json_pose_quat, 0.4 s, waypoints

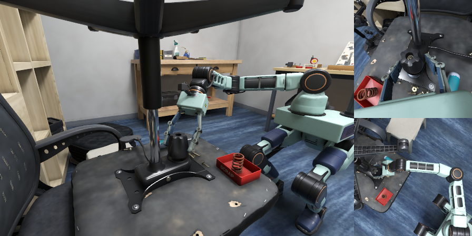R 704 -40 626, 58 38 -72, 56 -83 2, 77. Base. Camera 942 390 886, -45 -83 -33, -88 47 0
{"arm": {"position": [0.704, -0.040, 0.626], "rotation": [0.103, -0.886, -0.277, -0.358], "gripper": 0.077}, "base": [0.000, 0.000, 0.000]}

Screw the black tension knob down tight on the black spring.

{"arm": {"position": [0.707, -0.042, 0.626], "rotation": [0.201, -0.779, -0.489, -0.338]}}
